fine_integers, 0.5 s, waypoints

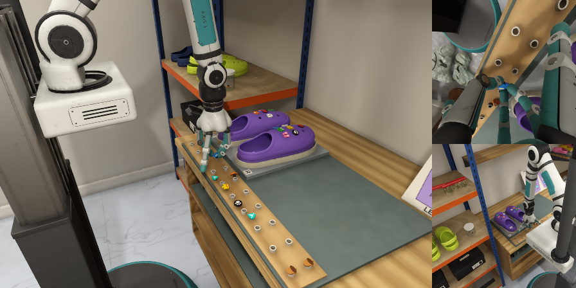R 392 -29 61, 0 0 -100, 91 -42 0, 13, tips 0 -14 147, 107 -35 135, 8 11 147, -9 13 146, -107 -35 135. Base. Camera 84 -767 541, 34 80 -49, 91 -41 -5
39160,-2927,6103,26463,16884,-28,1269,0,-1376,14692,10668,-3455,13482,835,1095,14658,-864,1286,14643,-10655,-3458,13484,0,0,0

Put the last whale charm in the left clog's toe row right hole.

47169,-1158,13390,29767,9948,15,18,0,-1016,14476,10639,-3455,13532,671,904,14495,-721,982,14490,-10126,-3275,13832,20,36,12
